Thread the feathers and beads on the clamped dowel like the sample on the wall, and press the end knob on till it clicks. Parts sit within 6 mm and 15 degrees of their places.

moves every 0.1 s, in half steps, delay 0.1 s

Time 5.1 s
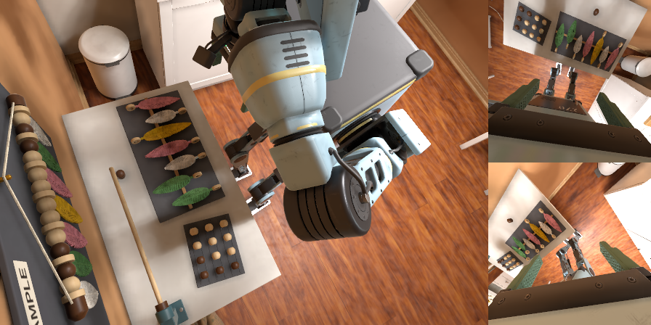C565 R479636422505599491511508599110e509603492 L524623344499600500448499586110e554593276

R487540507498548490500
R489542504498550488500e490540512
R490546502497552486500e486548509
R491548498499552484500e485548507
R492550493501552484500e482548504
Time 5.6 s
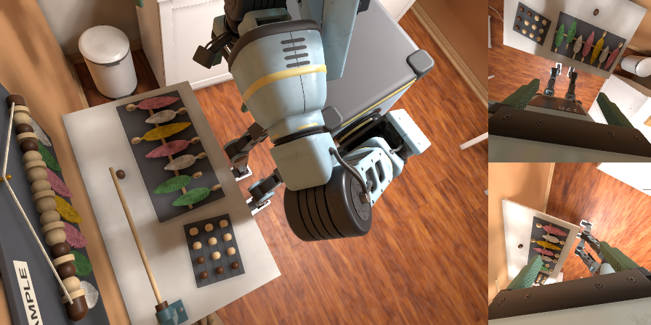C565 R476648423511598485556507582110e507614496 L524623344499600500448499586110e554593276

R494550489503552483500e480548502
R497552484503552483500e479548498
R500552480504550483500e476548495
R503552475506550482500e474548491
R504552471506548482500e471546488
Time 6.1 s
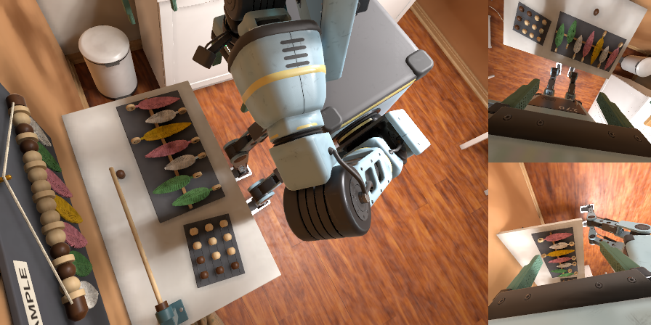C565 R475662419518596480588493546110e501628496 L524623344499600500448499586110e554593276

R507550468508546482500
R511548465511546483500
R512546463513546483500e466540476
R516544460513544485500e467532472
R516540458514540487500e467526470
